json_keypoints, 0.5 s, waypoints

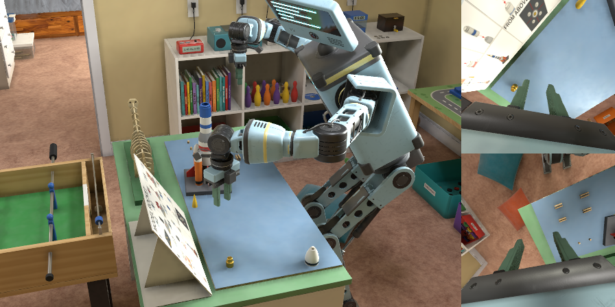R 417 -302 270, 0 0 -100, 0 100 0, 59. L 551 461 171, 0 -1 -100, -75 -67 0, 35. Base. Camera 652 1841 1096, -8 -87 -48, -100 9 0
{"right": {"points": [416.9, -301.5, 390.2, 417.5, -341.6, 270.4, 417.1, -262.2, 270.1]}, "left": {"points": [550.9, 461.3, 291.0, 530.3, 442.1, 171.1, 571.7, 479.0, 170.9]}, "base": [0.0, 0.0, 0.000]}

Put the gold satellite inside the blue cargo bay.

{"right": {"points": [416.8, -301.3, 390.2, 417.4, -341.6, 270.4, 417.1, -262.2, 270.0]}, "left": {"points": [538.9, 582.2, 196.9, 518.6, 563.3, 76.9, 560.0, 600.2, 76.9]}, "base": [0.0, -0.1, 0.000]}
